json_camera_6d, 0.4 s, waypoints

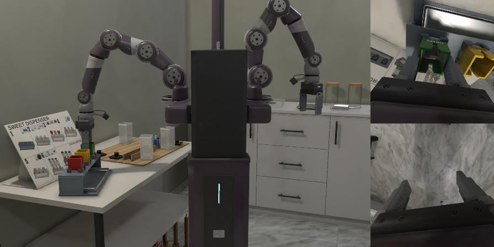R 556 -59 1853, 1 98 19, -37 -17 91, 94. L -443 98 1890, 0 98 19, -1 19 -98, 51. Base. Camera 592, -1 -98 -19
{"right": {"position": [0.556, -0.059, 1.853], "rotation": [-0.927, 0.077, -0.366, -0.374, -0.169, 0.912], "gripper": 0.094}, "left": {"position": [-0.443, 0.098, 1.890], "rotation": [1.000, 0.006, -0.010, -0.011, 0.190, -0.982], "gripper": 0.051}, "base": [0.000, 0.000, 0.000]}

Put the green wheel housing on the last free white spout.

{"right": {"position": [0.557, -0.059, 1.854], "rotation": [-0.928, 0.073, -0.367, -0.374, -0.165, 0.913], "gripper": 0.094}, "left": {"position": [-0.443, 0.109, 1.893], "rotation": [1.000, -0.002, -0.020, -0.020, 0.190, -0.982], "gripper": 0.041}, "base": [-0.001, 0.000, 0.000]}
